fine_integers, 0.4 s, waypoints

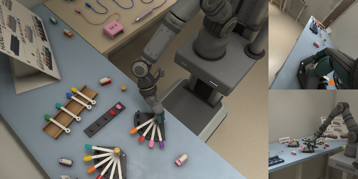R 461 34 842, -1 7 -100, 41 91 6, 26, tips 12 20 105, 17 59 105, 3 59 105. Base. Camera 848 254 1717, -40 -35 -84, -67 74 1
46088,3371,84194,-6511,-30462,-965,2591,1245,2021,10454,1731,5874,10538,302,5870,10526,0,0,0

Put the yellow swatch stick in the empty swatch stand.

46088,3381,85901,-6514,-30464,-966,1901,1295,2407,10403,1731,5696,10488,302,5689,10478,10,8,0
